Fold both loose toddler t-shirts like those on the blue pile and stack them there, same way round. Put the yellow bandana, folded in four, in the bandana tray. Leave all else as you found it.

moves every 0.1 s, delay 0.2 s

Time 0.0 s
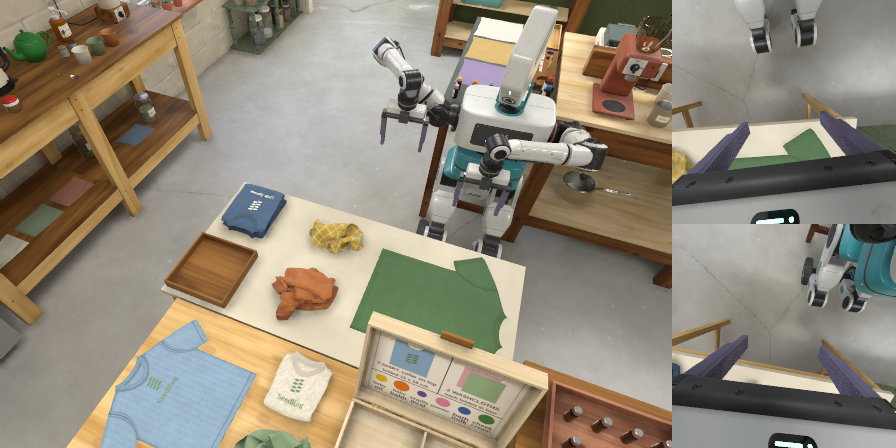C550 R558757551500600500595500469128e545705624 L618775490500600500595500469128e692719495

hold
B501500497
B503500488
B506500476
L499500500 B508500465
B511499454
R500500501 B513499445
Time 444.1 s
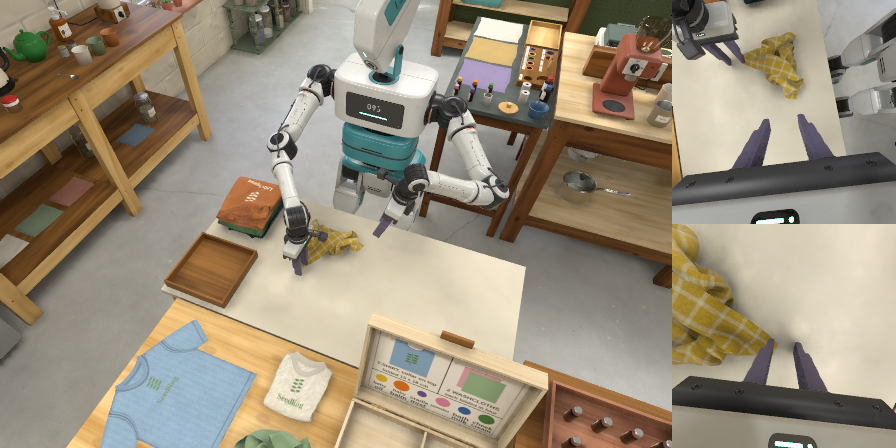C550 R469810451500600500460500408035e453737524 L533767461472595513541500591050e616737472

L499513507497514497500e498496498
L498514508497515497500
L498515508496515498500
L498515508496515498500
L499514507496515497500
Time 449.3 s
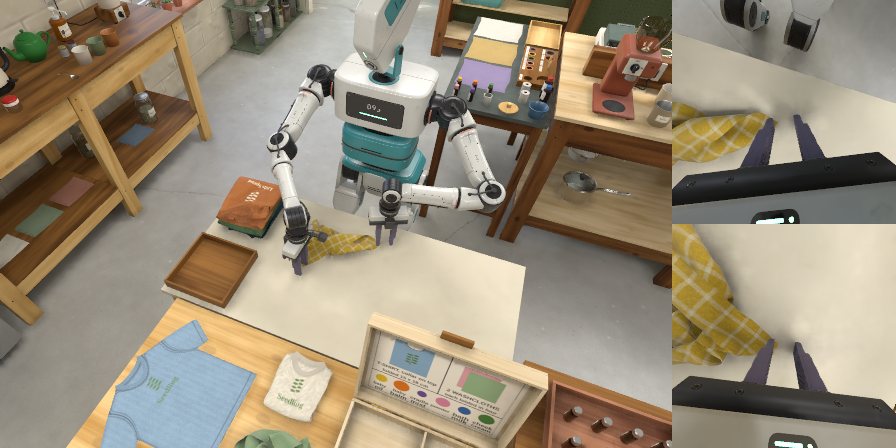C550 R469810451500600500459500409035e453737524 L542810480500600500600500505036e617743474

L500498500
L500493500
L498487499500499500500
L496484498500498500500
L491487499500498500500
L485492500500498500500
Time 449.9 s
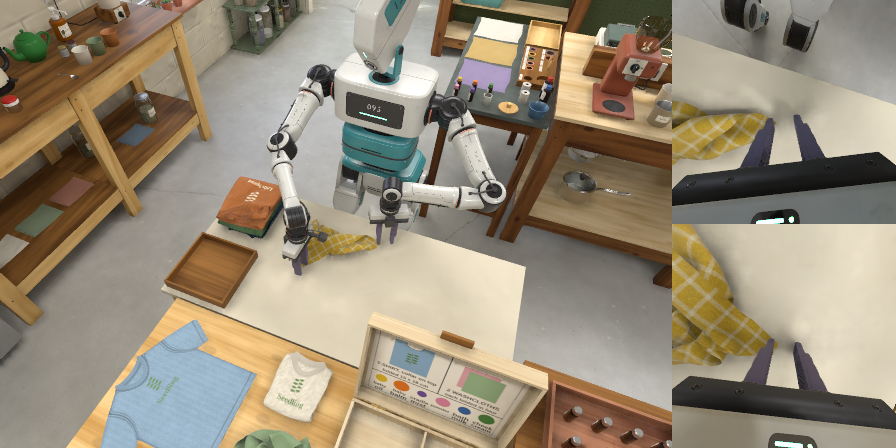C550 R469810451500600500459500409035e453737524 L542807480500600500600500506036e617742474

L482495500500498500500
L483497500500498500500
L486498501
L490499501
L495500500
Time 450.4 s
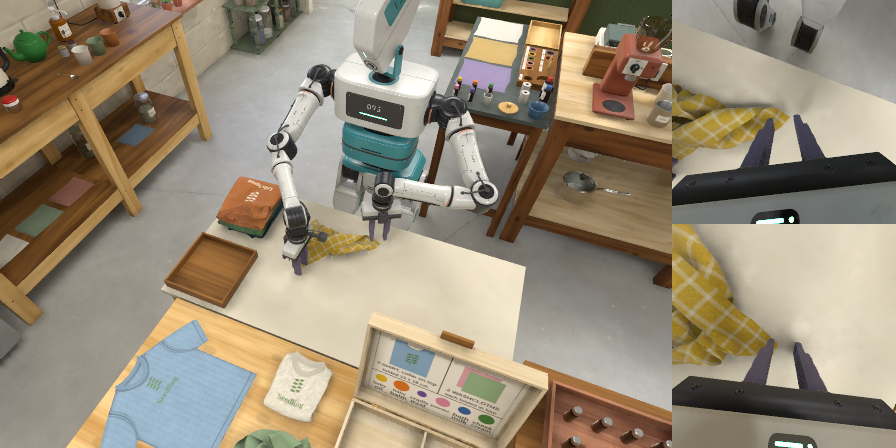C550 R469810451500600500459500409035e453737524 L535803479500600500600500510036e609742472

hold
hold
L499502500
L499505499
L499509499
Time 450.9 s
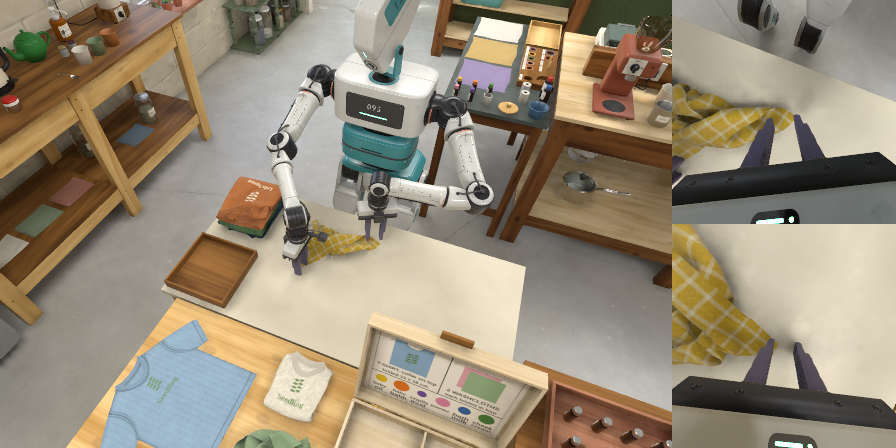C550 R469810451500600500459500409035e453737524 L532803479500600500599500510036e607742471

L499512499
L498513500
L498512499
L498509499
L499507500
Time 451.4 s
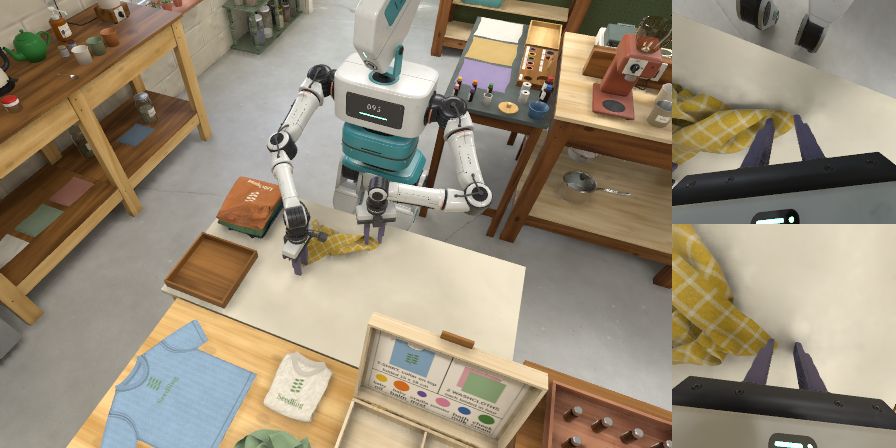C550 R469810451500600500459500409035e453737524 L532807479500600500599500510036e606744472

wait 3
L500502500500500500497
hold
hold
L500502500500500500508
L500502500500500500497
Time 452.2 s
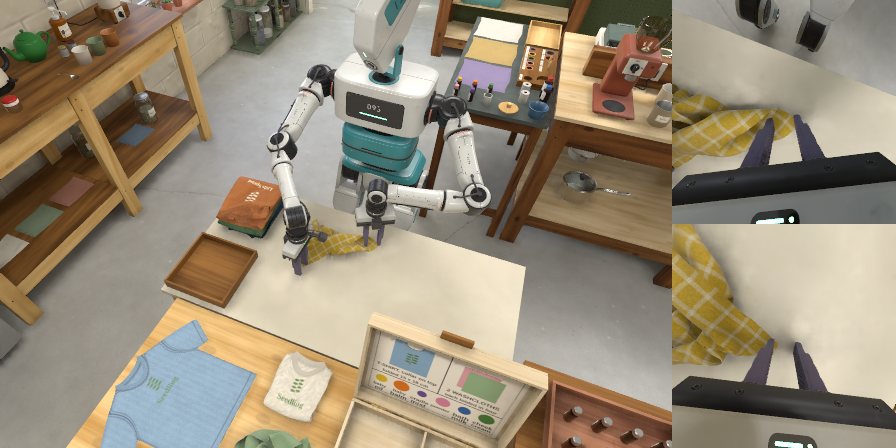C550 R469810451500600500459500409035e453737524 L531810479500600500599500510036e606745472

hold
hold
L500502500500499500508
L500502500500499500497
hold
hold
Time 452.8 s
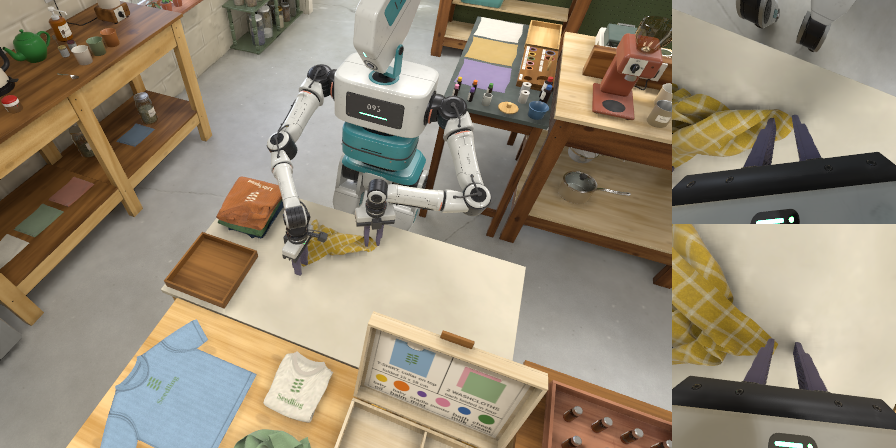C550 R469810451500600500459500409035e453737524 L531810479500600499599500511030e606745472

hold
L501502500500500500497
hold
L500502500501500500497
hold
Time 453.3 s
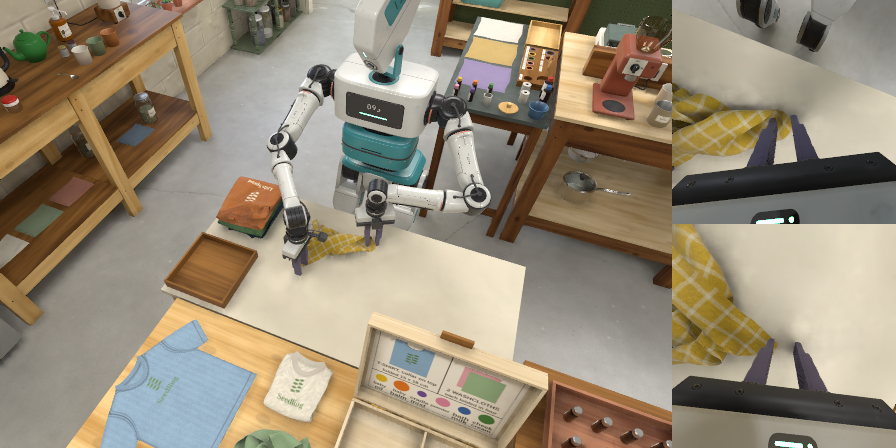C550 R469810451500600500459500409035e453737524 L531810479500600499599500511025e606745472

L500502500500500500497
hold
L501502500500500500497
hold
L500502500500500500497
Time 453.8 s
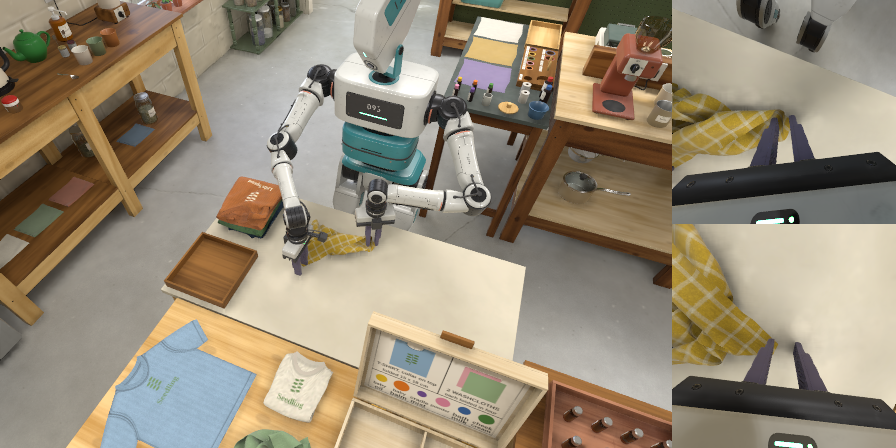C550 R469810451500600500459500409035e453737524 L531810479500600500599500511020e606745472

hold
L500502500500500500497
hold
L500502500500500500497
hold
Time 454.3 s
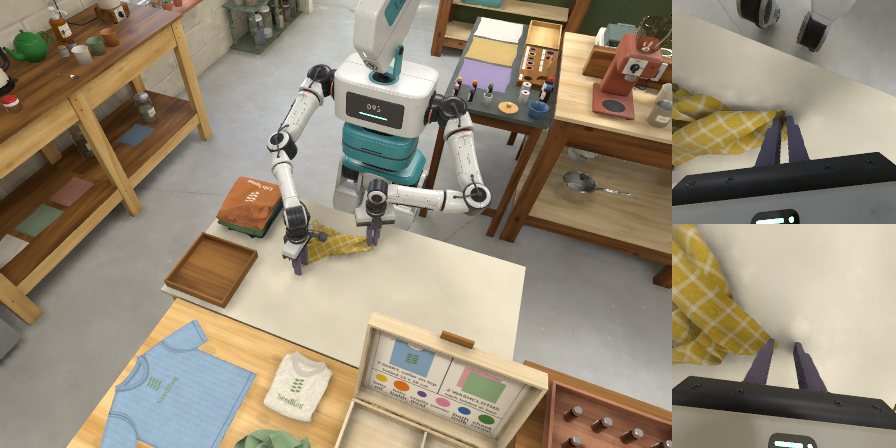C550 R469810451500600500459500409035e453737524 L531810479500600500599500511011e606745472

L501502500500500499497
hold
hold
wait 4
R499501499500501500500 L500496499500498501500
R499501499500502500500 L500490498500496502500
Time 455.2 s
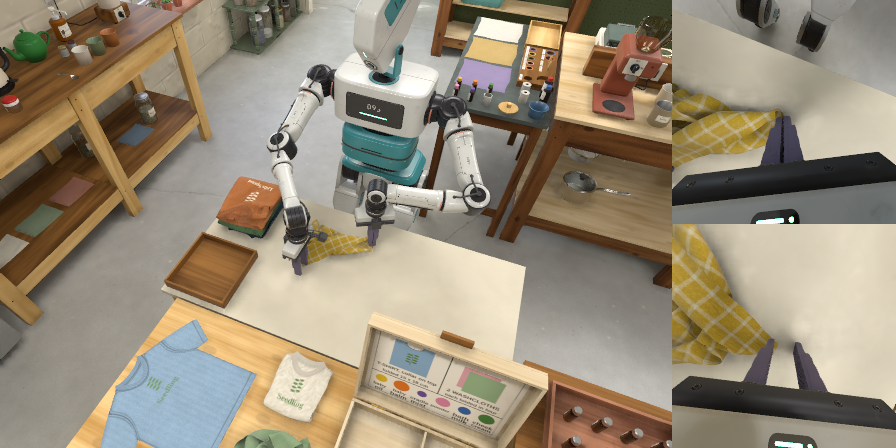C550 R469810451500600500459500409035e453737524 L531810479500600499599500511002e606745472

R499501500500504501500 L500483495500494503500
R499501500499505501500 L499479493499493503500
R499501500499506500500 L499479490500491504500
R499501501500507500500 L499482488501489505500
R499502501500508500500 L499484486501488504500
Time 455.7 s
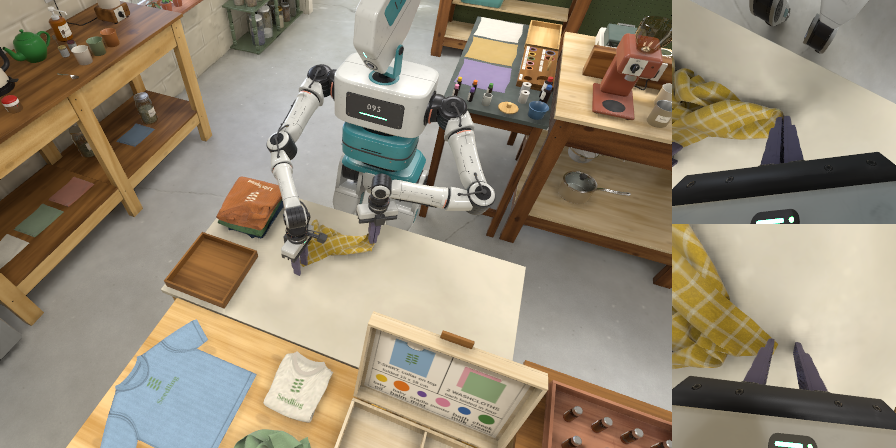C550 R468810451500600500453500412035e453737525 L531802477496600498598505521002e608743472

R499501500500508500500 L500484483501488504500
R499501500500508500500 L500485480502489504500
R499501501500508500500 L500487478502489504500
R499501501500508500500 L500489479501488504500
R499501501500508500500 L499490479501488505500
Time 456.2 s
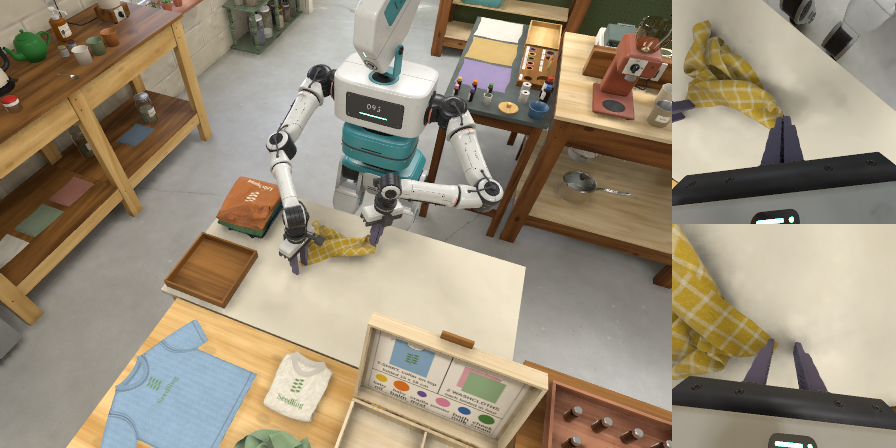C550 R468810452500600500441500419035e452737525 L531794467488599499590512541002e613739472

R499501501500508500500 L499493479503488504500
R499501501500509500500 L500495480504488504500
R498501501500509500500 L499496481505488504500
R498501501500509500500 L499497482505487503500
R498501501500509500500 L499498482505487503500
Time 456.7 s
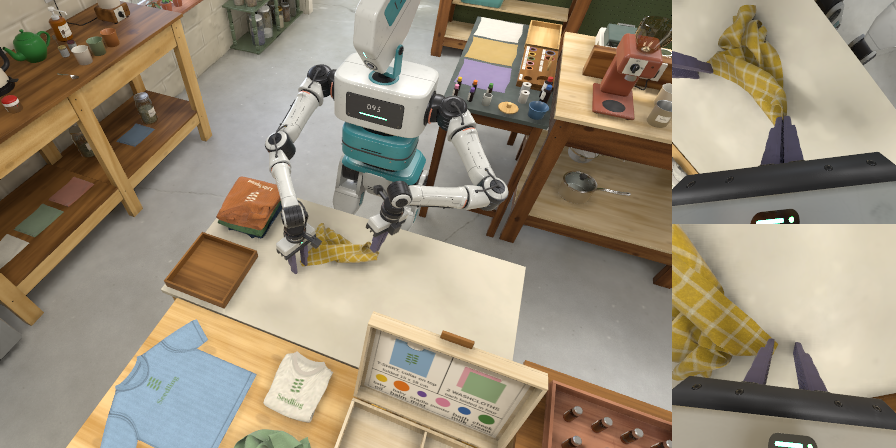C550 R467810452500600500430500429035e451737525 L531789457481598500579515560002e616738472

R499501502499509500500 L498498481505488503500
R499501502499509500500 L499499481505488503500
R498501501500509500500 L498500481505488503500
R499501501501510500500 L498503480506488502500
R499501502500510500500 L498506480507489501500
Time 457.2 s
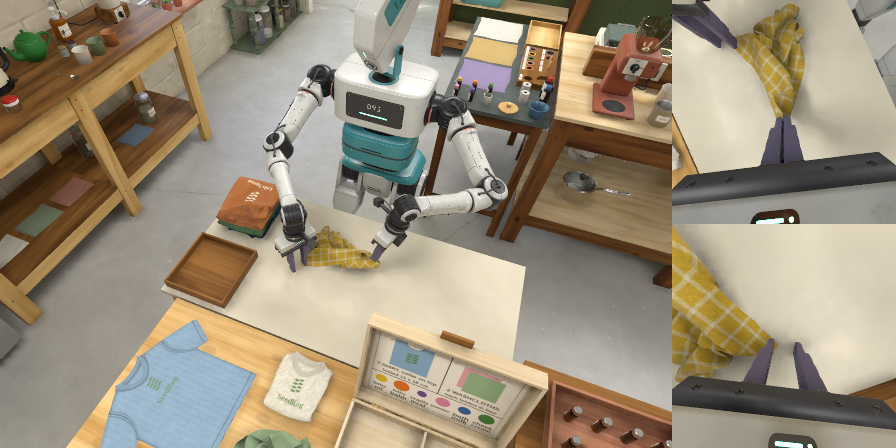C550 R466810453500600500418500443035e449738527 L530788446473596505560512579002e616738472

R499501502500510500500 L498510480507489501500
R499501502500510500500 L498512481506489501500
R499501502500508501500 L499511484505491501500
R499501501500505501500 L499508489503493500500
L499505495502496500500
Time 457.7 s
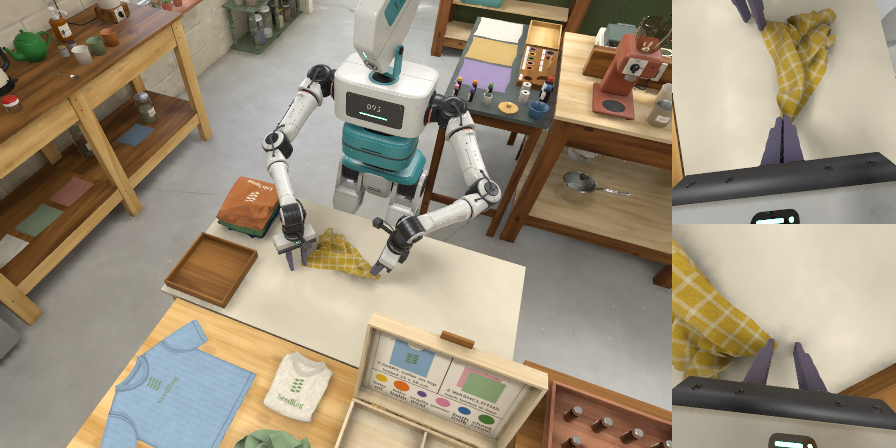C550 R466810454500600500409500459035e449738527 L529793435469594512542502591002e611739471

hold
R500502500500500500500
hold
R500501500
R500497500500502500500 L500500499
R500493500500505500500e500501501
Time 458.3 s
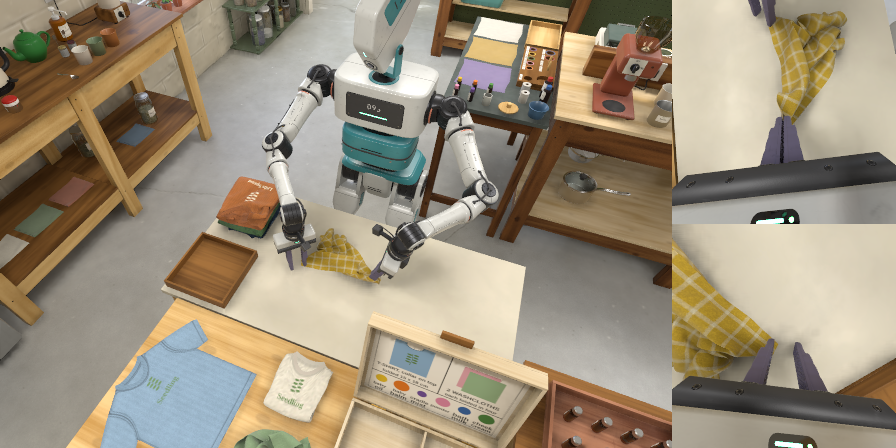C550 R465810454500600500407500463035e448739527 L529794433468594513537500593002e609740471

R500488500500508500500
R501488500500511500500
R502490499500513500500
R504494500500514500500
R507496500500514500500
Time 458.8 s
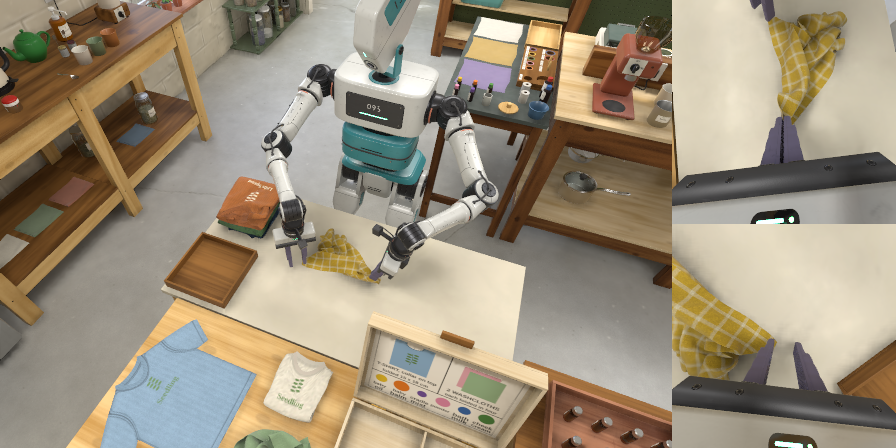C550 R466806454500600500403500477035e448738528 L529794433468594513537500593002e609739471

R509497500500514500500
R511498500500514500500
R511498501500514500500
R513497501500514500500
R513497500500514500500
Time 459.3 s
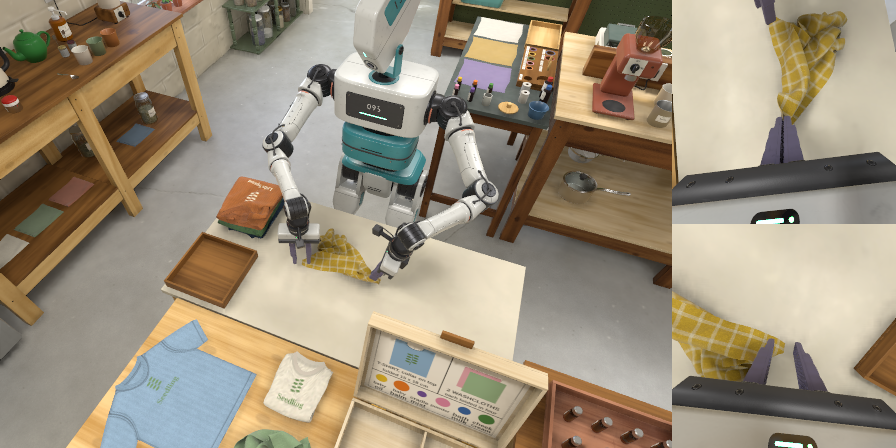C550 R470804455500600500400500503035e449738527 L529794433468594513537500593002e609739471

R512498500500511500500
R508499500500508500500
R504500500
hold
R500500500500500500500
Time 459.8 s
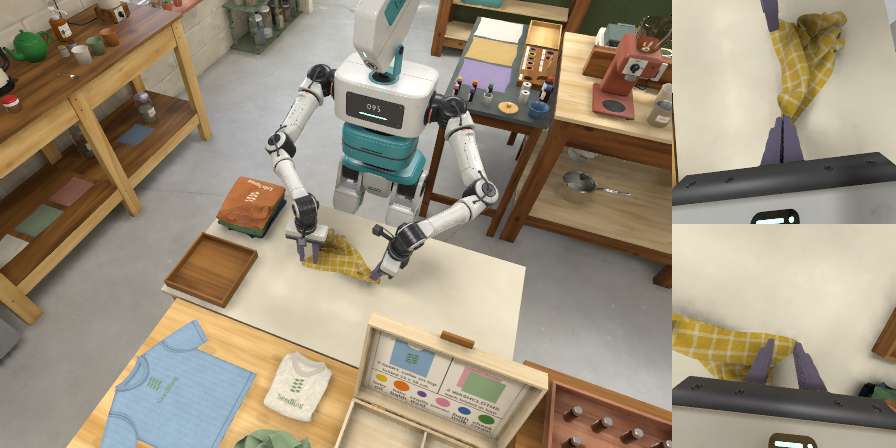C550 R476802455500600500403500524035e451738526 L529794433468594513537500593002e609739471

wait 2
R500502500
R500506500
R501510500500501500500
R501511499
R501512499
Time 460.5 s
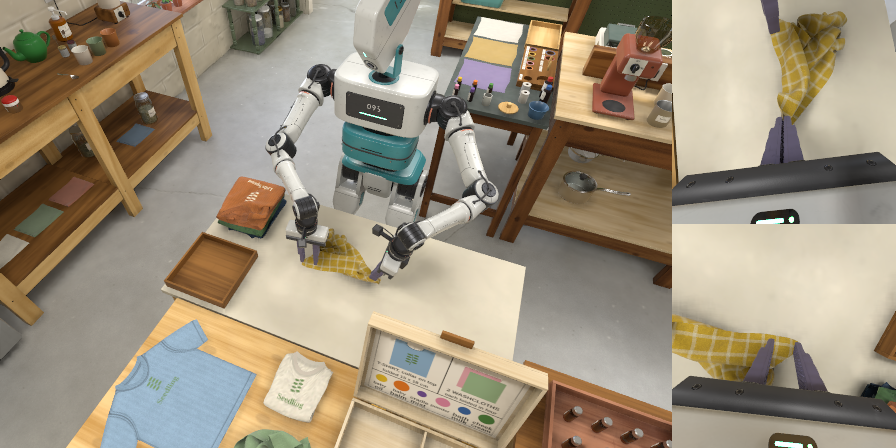C550 R476804455500600500403500524035e452739526 L529794433468594513537500593002e609739471

R501512500
R500510500500501500500
R500507500
hold
hold
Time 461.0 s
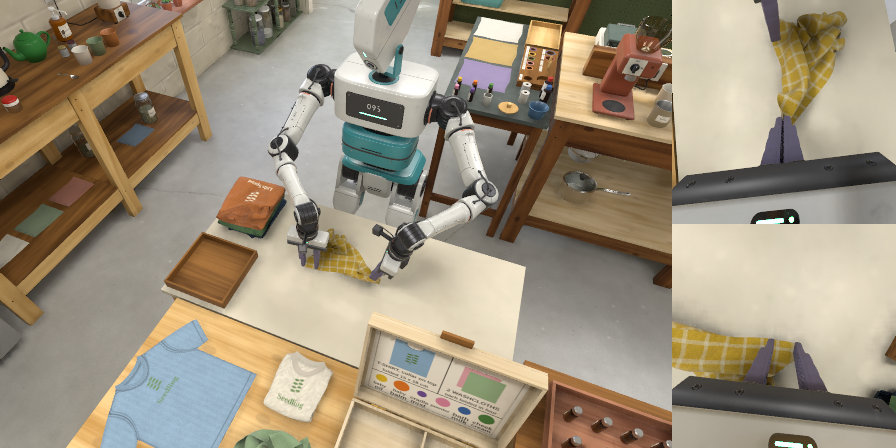C550 R476810455500600500403500526035e453741526 L529794433468594513537500593002e609739471

hold
R500502500500500500497
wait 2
R500502500500500500497
hold
R500502500500500500497
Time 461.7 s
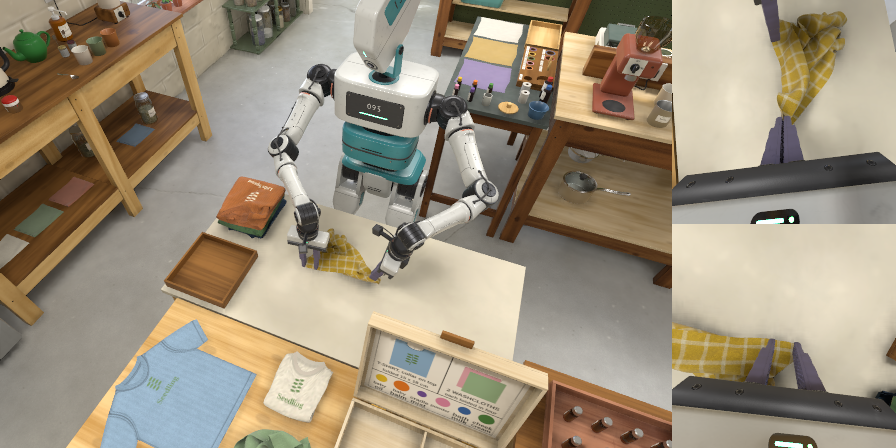C550 R476810454500600500403500526032e453742526 L529794433468594513537500593002e609739471

hold
R500502500500500500497
hold
R499502500501500500497
hold
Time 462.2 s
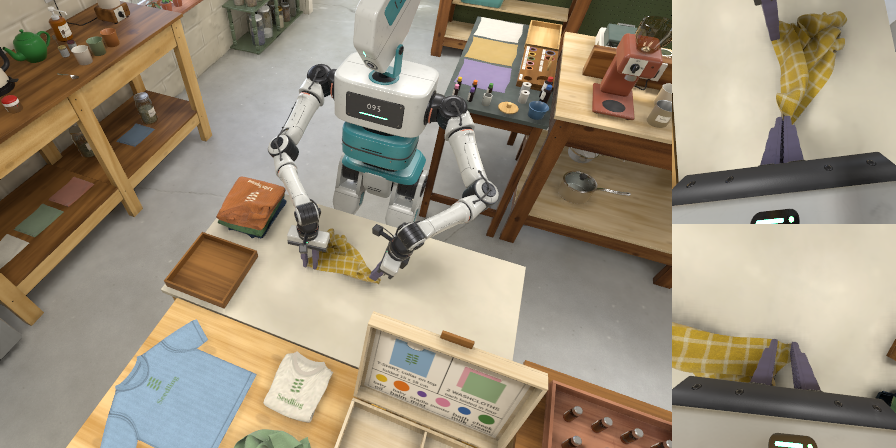C550 R477810454500600500403500526024e453742526 L529794433468594513537500593002e609739471

R499502500500500500497
hold
R499502501500500500497
hold
R500502500500501500497
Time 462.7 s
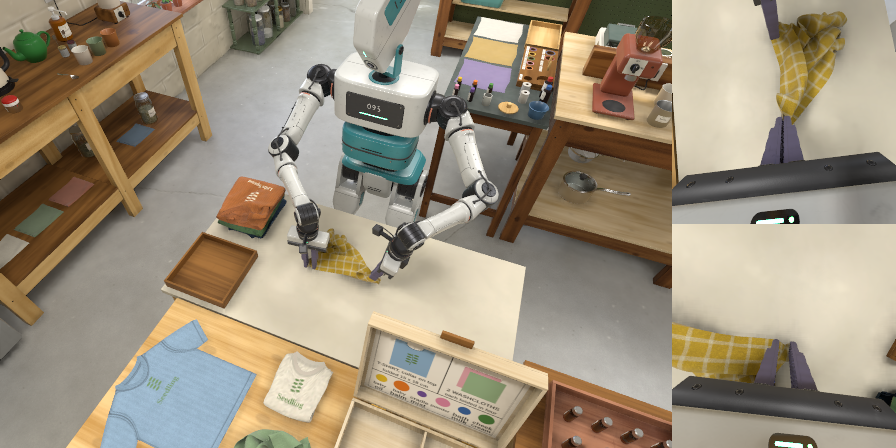C550 R476810454500600500403500525015e454741526 L529794433468594513537500593002e609739471

hold
R500502500500500500497
hold
R499502501500500500497
hold
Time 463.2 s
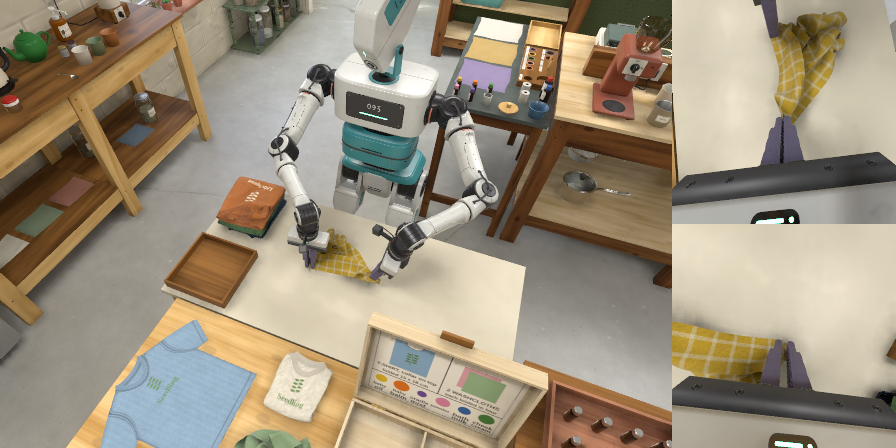C550 R477810454500600500403500526010e453742526 L529794433468594513537500593002e609739471

R499502500501500500497
hold
R500502500500500500500
hold
hold
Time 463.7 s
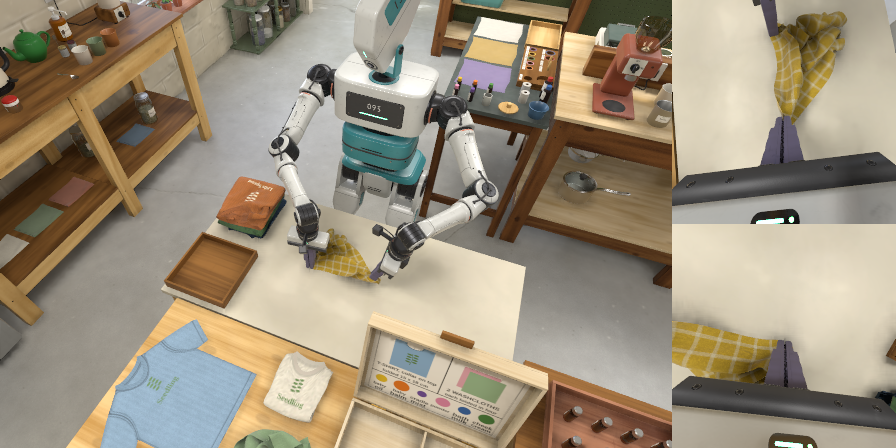C550 R476810454500600500403500526002e454741526 L529794433468594513537500593002e609739471

R500502501500500500506
hold
hold
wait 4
R500499500500497499500 L500500500
R500496501499493498500 L500499501499500501500
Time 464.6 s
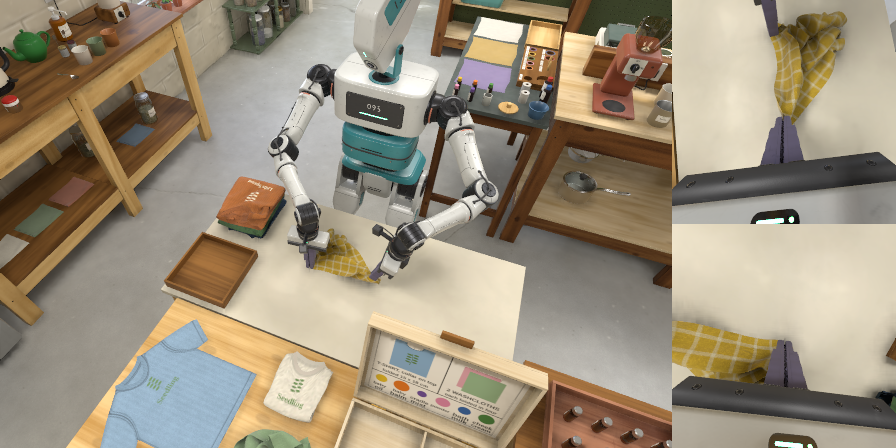C550 R476810454500600500403500526002e453742526 L529794433468594513537500593002e609739471

R500490501498490496500 L501498502
R500485503497487495500 L502496503498500502500
R500482504497485495500 L502494503498500502500
R501481505497485496500 L502493505498500502500
R502479506497485496500 L503492506499500502500
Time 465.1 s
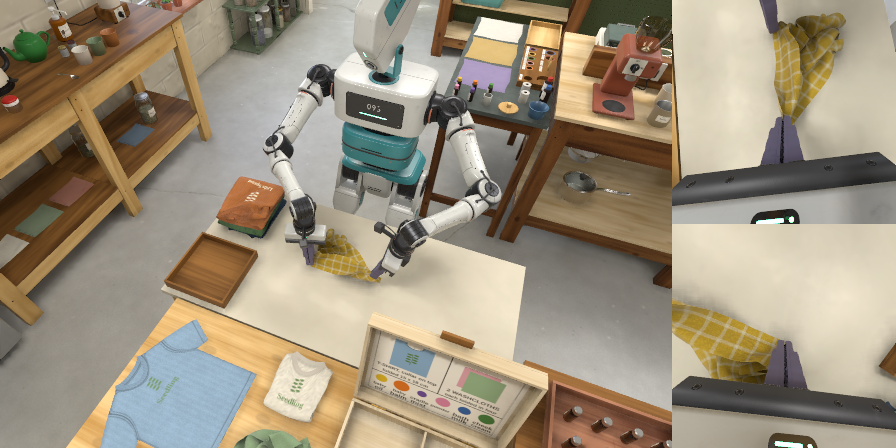C550 R476805455506600497401506508002e449741528 L529793434466594511537503593002e611740471

R501478508497485495500 L503492506499500502500
R500478508496486495500 L503491506499500502500
R501479507495487496500 L503490507499500503500
R502480507493487496500 L502488507499501504500
R502480506491488496500 L502487507499501505500
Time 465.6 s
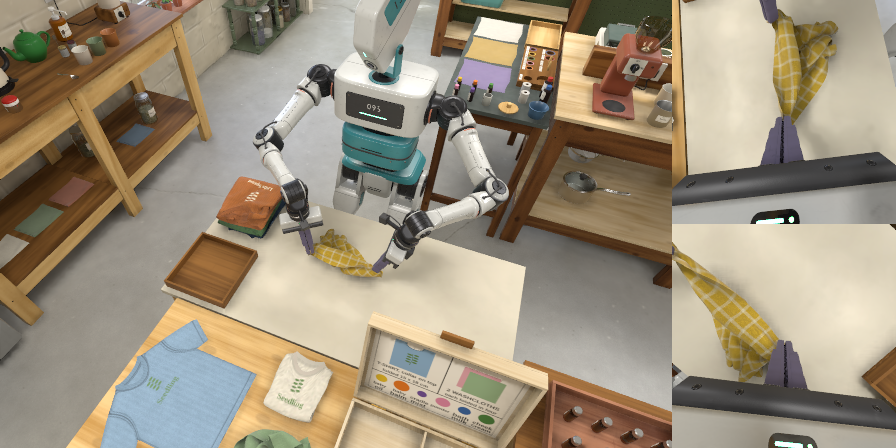C550 R477795459515599493402513483002e440739533 L531789437463593508537506593002e617739473

R501480508490489496500e483504517 L502485507499501505500
R501478509490489497500e484504518 L502483509500501506500
R501477510490489497500 L503481509500500506500
R502476510490488496500 L503479510500500506500
R502476511490488496500 L503478510499501505500
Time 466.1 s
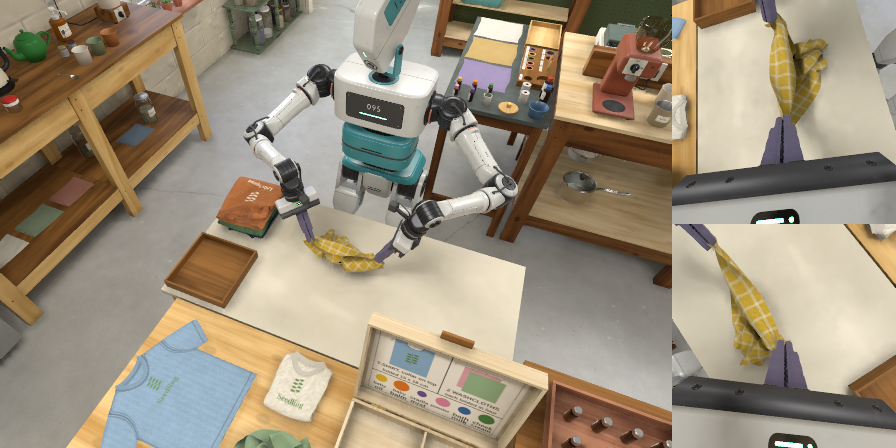C550 R478782463525595479411513457002e431740541 L532780442454588507538512592002e624738475

R502475511490489496500 L503478510499501505500
R502476512490489496500 L503477511500501506500
R502476512491488497500 L503477511500501506500
R502477511491488497500 L503478510500501505500
R502477510490489497500 L503479509500501506500
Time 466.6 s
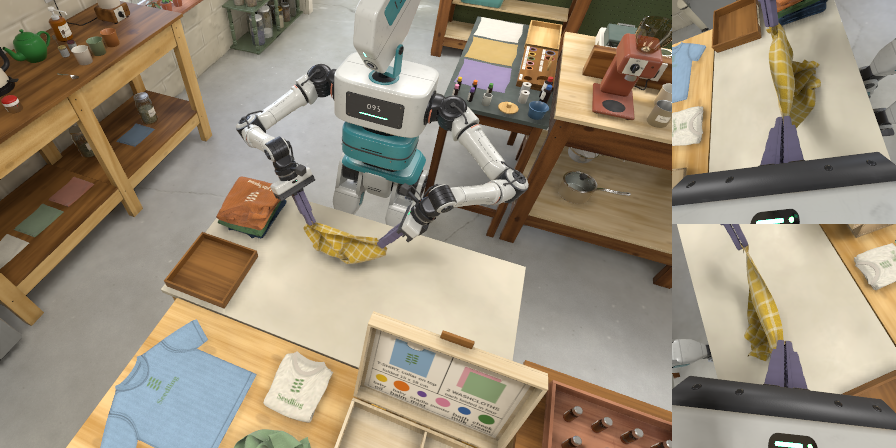C550 R479768469537587467423509436002e423739552 L534768448445583506537518591002e632736478

R502477511489489497500 L503478510499501506500
R503475513489489498500 L504477512499501506500
R503475513489489499500 L503475513500502506500
R502475513489489500500 L503475514500502507500
R502475514489489500500 L504475513500502507500
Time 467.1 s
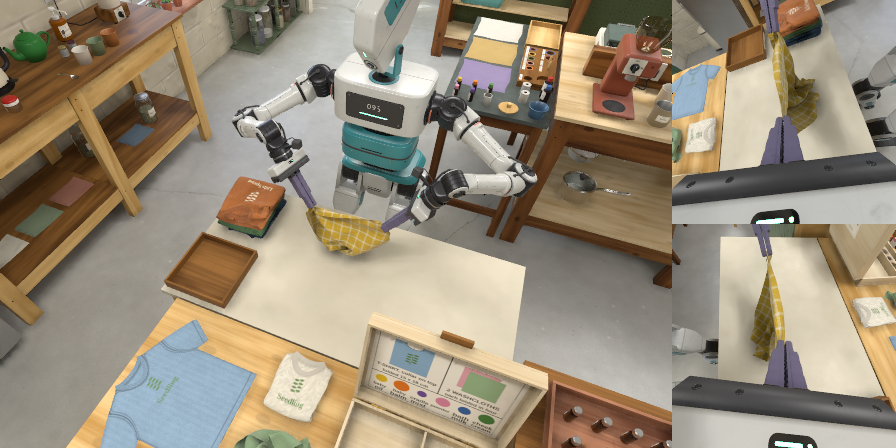C550 R480755476548578460439497421002e417739561 L535755454436577506536523590002e639733482

R502475514489489500500 L504475513500502506500
R502476512489490500500 L503475512499502506500
R502477511489490500500 L503475511499501507500
R503476510489490500500 L503476510500501507500
R503475509490491500500 L503475509500502506500
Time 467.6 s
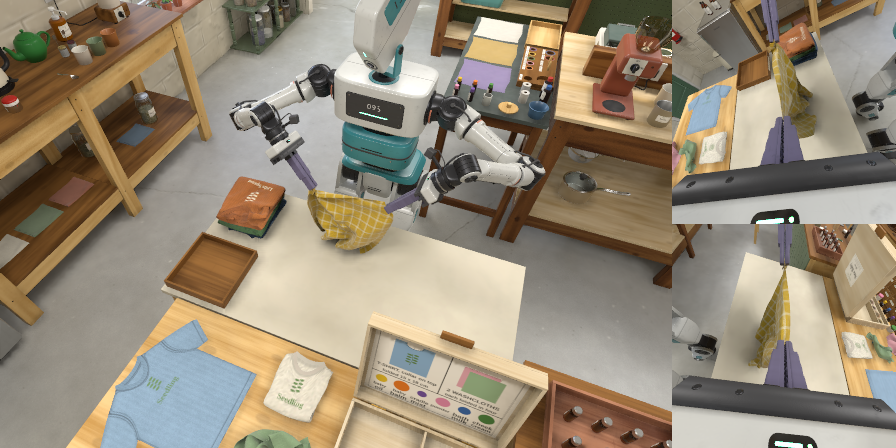C550 R481741483557569454456479413002e414738568 L537741460427568507536529589002e645730486

R503472509493494499500 L503472509499502505500
R502469510495498499500 L503468509498501504500
R502467510496499499500 L503467509498501504500
R502468508496499498500 L503468508498502504500
R502474504497499498500 L502473504499501504500
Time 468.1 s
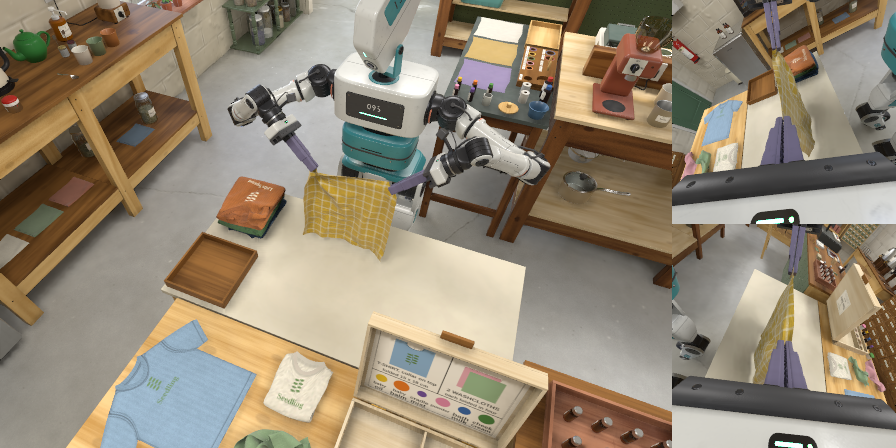C550 R482726488562561451465466413002e412735571 L539726466421561508535534587002e648726488

R501481502497499499500 L501481502499501503500
R500490501 L500490501
hold
R500500500 L500500500
hold
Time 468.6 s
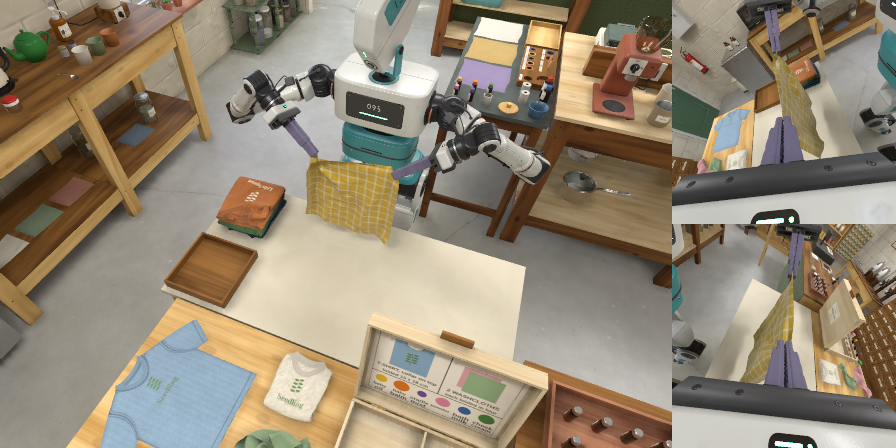C550 R483715490564557449466462414002e412731569 L540715468419558508535538586002e647724487

hold
hold
hold
hold
hold
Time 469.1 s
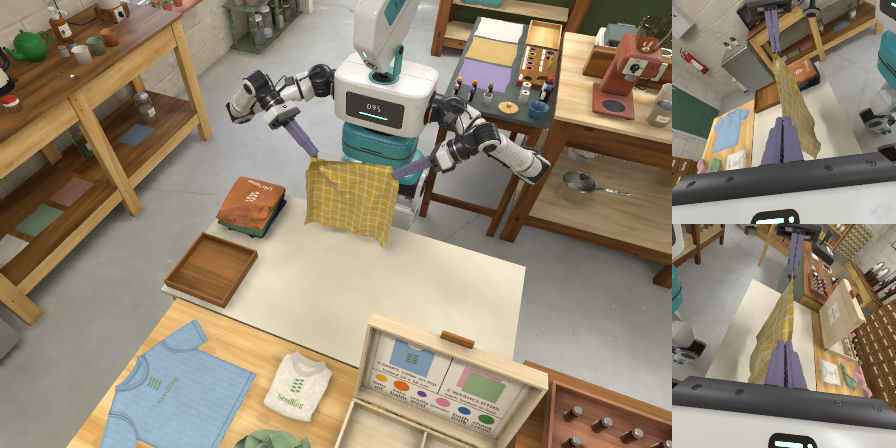C550 R483715490564557449466462414002e412731569 L540715468419557508535538586002e647724487

hold
hold
hold
hold
hold
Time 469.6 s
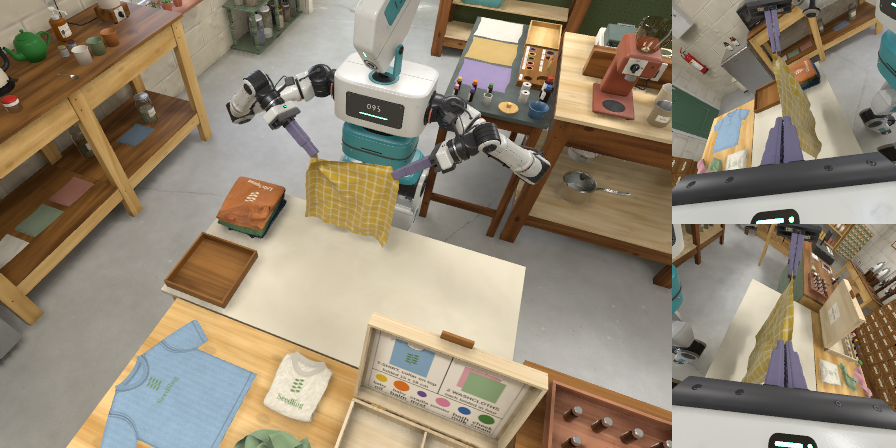C550 R483715490564557449466462414002e412731569 L540715468419558508535538586002e647724487

hold
hold
hold
hold
hold
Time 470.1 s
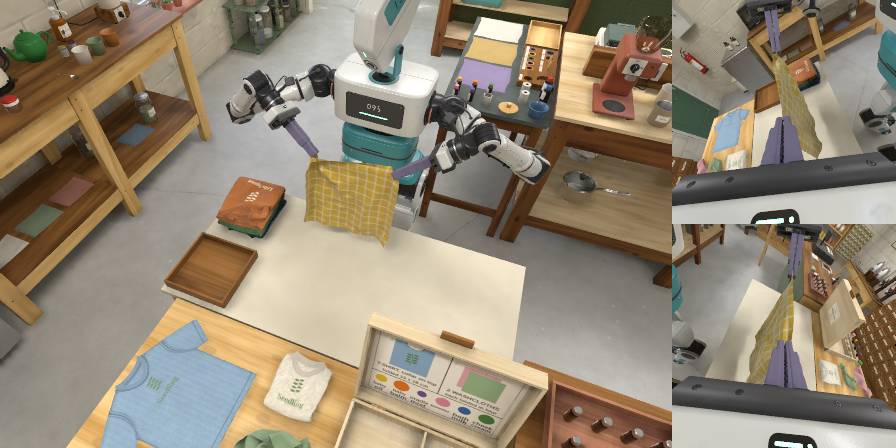C550 R483715490564557449466462414002e412731569 L540715468419558508535538586002e647724487

hold
hold
hold
hold
hold
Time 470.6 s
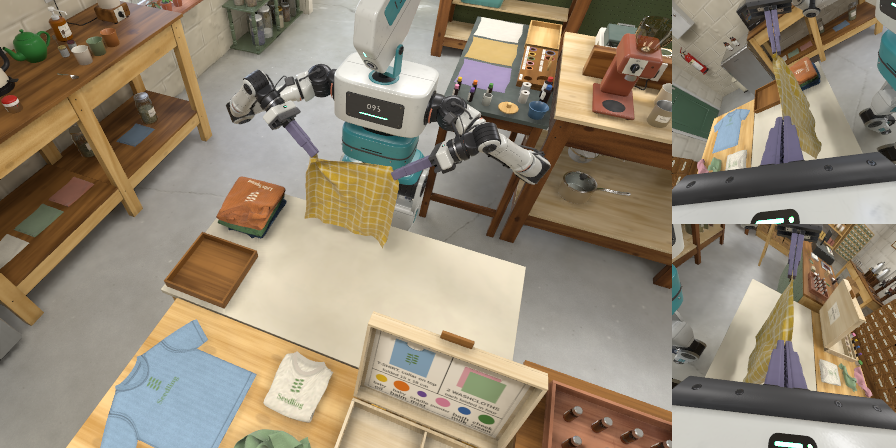C550 R483715490564557449466462414002e412731569 L540715468419558508535538586002e647724487

hold
hold
hold
hold
hold
hold
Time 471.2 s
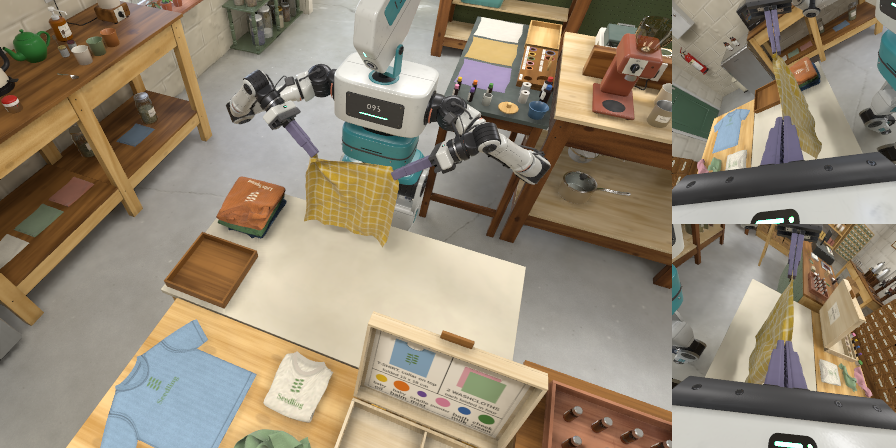C550 R483715490564557449466462414002e412731569 L540715468419558508535538586002e647724487

hold
hold
R500500493500500500504 L499500493500500500497
R499501485499500500500 L499501485499500501500
R498502475498500501500 L497502476498500501500
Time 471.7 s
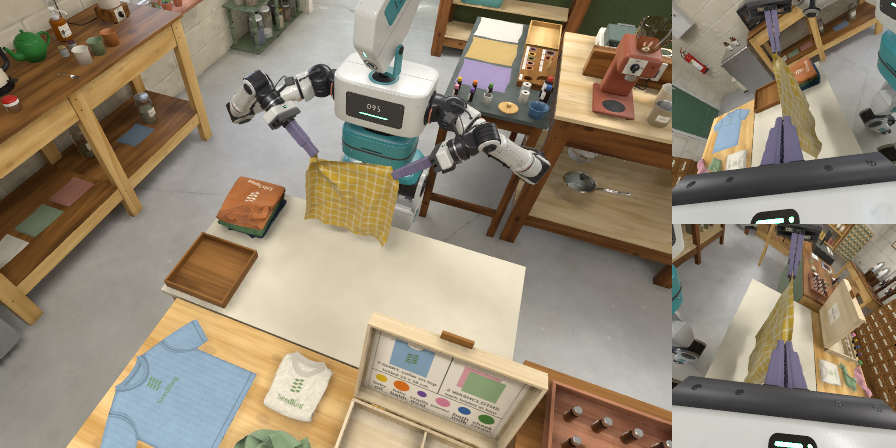C550 R483715490564557449466462414002e412731569 L540715468419557508535538586002e647724487

R498502470497500501500 L496503470498500501504
R497503467497500501500 L495503468497499501500
R496504467497501501500 L495504468497499501500
R495504468497501501500 L494504468497500501500
R494504468496500502500 L493504468497500502500
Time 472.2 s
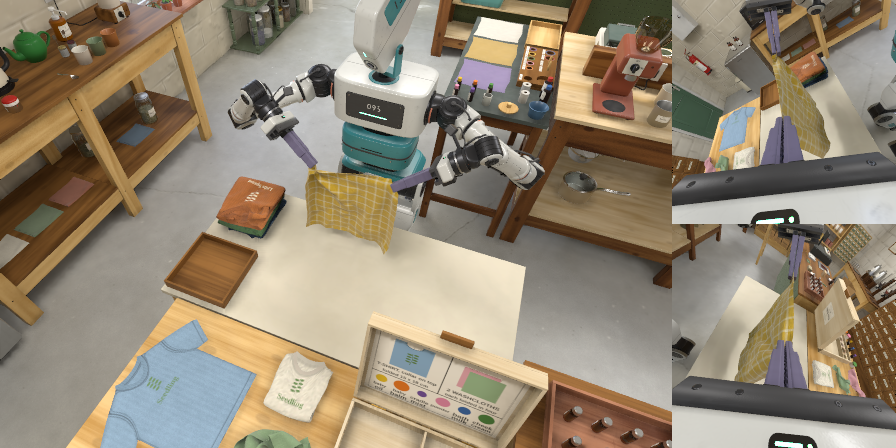C550 R482717477564556448467459415002e415731560 L538717455418556506535541585002e642726483

R493504467496500502500 L492504468496499502500
R492504468497501501500 L491505468496499501500
R490505469497501501500 L490505469497499501500
R489505469497500501500 L489505469497499501500
R489506469497500501500 L489506469497499501500
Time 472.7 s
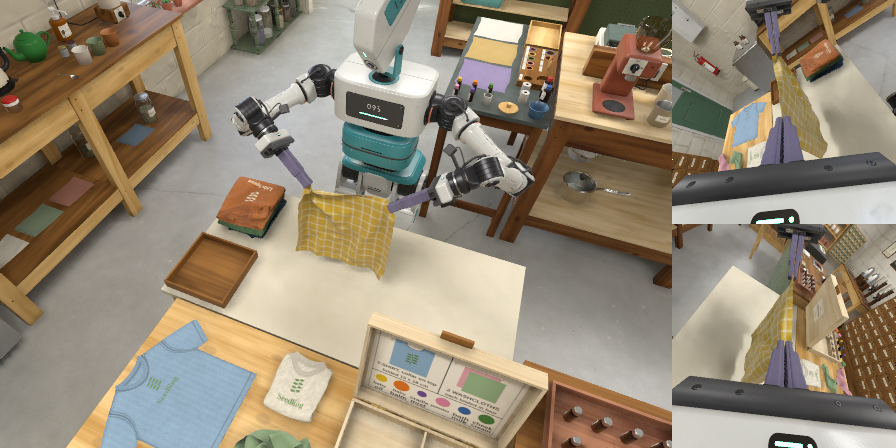C550 R479719459563555445467454417002e420731551 L534719437416555503534546582002e633728477

R489507470496501501500 L489507469497500501500
R489507470496501502500 L489508470496500501500
R488508470497501502500 L488508471496499501500
R487508471497501501500 L487508471497499502500
R487508472497501501500 L487509472497499502500
